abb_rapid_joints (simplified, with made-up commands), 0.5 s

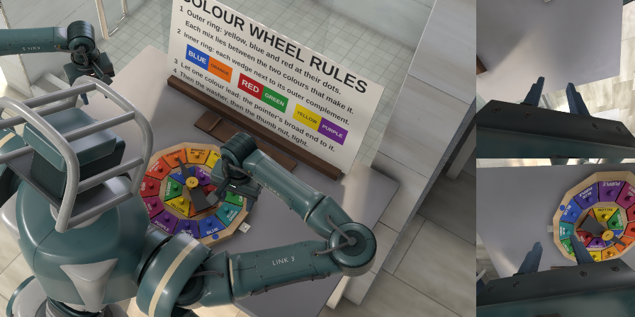R joints 109 50 -97 133 -77 87 70, 320 -161 144, 1 0 -100, -20 98 0, 55. L joints 126 71 -122 120 -79 86 106, 373 313 131, 0 -1 -100, -87 50 0, 44. Torso joints 358. Base. Camera -296 -528 1401, 47 28 -83, 56 -83 4
T_ROB_R: MoveAbsJ [109.2,50.2,-97.3,132.5,-76.6,87.2,69.8], v10, fine, tool0;
T_ROB_R: g_MoveTo 54.9;
T_ROB_L: MoveAbsJ [126.1,70.9,-122.0,120.2,-78.6,86.4,105.8], v10, fine, tool0;
T_ROB_L: g_MoveTo 43.9;
Set_torso [357.6];
Set_base [0.0,0.0,0.0];

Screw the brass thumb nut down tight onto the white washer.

T_ROB_R: MoveAbsJ [109.0,64.2,-97.5,135.8,-78.1,91.0,59.6], v150, fine, tool0;
Set_base [-0.1,0.0,0.0];
